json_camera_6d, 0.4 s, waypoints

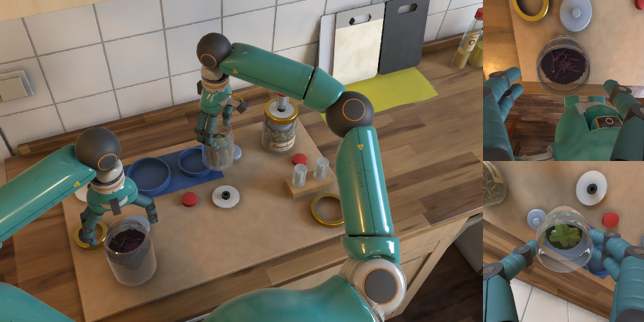R -57 -73 1166, -1 64 77, -51 66 -55, 59, tips 0 -38 145, 12 38 146, -12 38 146. L -238 131 973, -2 64 77, 93 -27 25, 105, tips 0 62 146, 12 -61 147, -12 -61 147. Base. Camera 1021, 2 -64 -77
{"right": {"position": [-0.057, -0.073, 1.166], "rotation": [0.862, 0.397, -0.315, -0.507, 0.661, -0.553], "gripper": 0.059, "thumb": [0.000, -0.038, 0.145], "index": [0.012, 0.038, 0.146], "middle": [-0.012, 0.038, 0.146]}, "left": {"position": [-0.238, 0.131, 0.973], "rotation": [-0.362, -0.720, 0.592, 0.932, -0.266, 0.245], "gripper": 0.105, "thumb": [0.000, 0.062, 0.146], "index": [0.012, -0.061, 0.147], "middle": [-0.012, -0.061, 0.147]}, "base": [0.000, 0.000, 0.000]}

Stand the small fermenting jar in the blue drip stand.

{"right": {"position": [-0.131, -0.087, 1.178], "rotation": [0.967, 0.209, -0.148, -0.255, 0.745, -0.616], "gripper": 0.045, "thumb": [0.000, -0.001, 0.133], "index": [0.012, 0.006, 0.138], "middle": [-0.012, 0.007, 0.138]}, "left": {"position": [-0.238, 0.132, 0.973], "rotation": [-0.367, -0.723, 0.585, 0.930, -0.271, 0.249], "gripper": 0.106, "thumb": [0.000, 0.062, 0.146], "index": [0.012, -0.061, 0.147], "middle": [-0.012, -0.061, 0.147]}, "base": [0.000, 0.000, 0.000]}
